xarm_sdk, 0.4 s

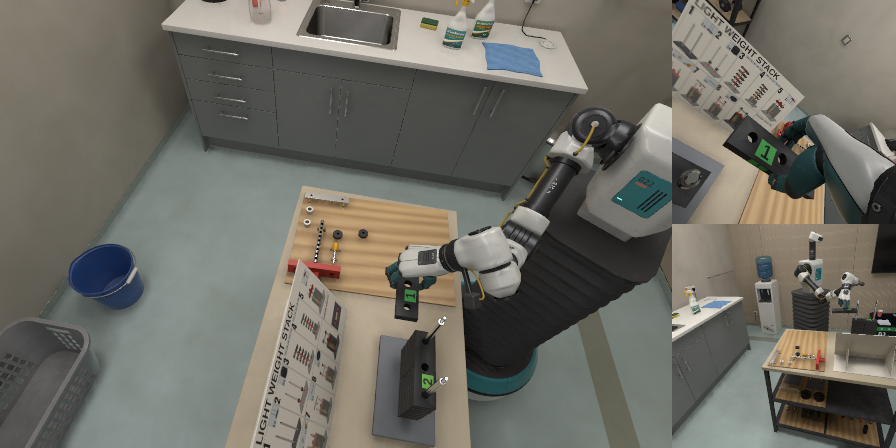R 567 -296 314, -8 -4 -100, 53 -85 0, 43, tips 15 17 124, 24 75 125, 7 75 126, -10 43 56, -22 42 51. Base. Camera 997 -204 1048, -48 -36 -80, -67 74 7
arm.set_servo_cartesian([567.5, -295.5, 314.3, -179.7, 5.0, 32.2])
arm.set_gripper_position(384)
arm.move_thumb(15.1, 16.8, 124.3)
arm.move_index(24.2, 75.0, 125.4)
arm.move_middle(7.0, 75.3, 125.6)
arm.move_ring(-9.7, 42.5, 55.9)
arm.move_little(-22.0, 41.8, 50.6)
base.move(0.0, 0.0, 0.0)

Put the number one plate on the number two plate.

arm.set_servo_cartesian([615.3, -235.2, 385.8, -180.0, 4.8, 32.7])
arm.set_gripper_position(247)
arm.move_thumb(19.1, 47.8, 115.3)
arm.move_index(21.8, 58.7, 121.2)
arm.move_middle(6.0, 59.3, 119.6)
arm.move_ring(-9.8, 42.7, 55.8)
arm.move_little(-21.7, 41.8, 50.5)
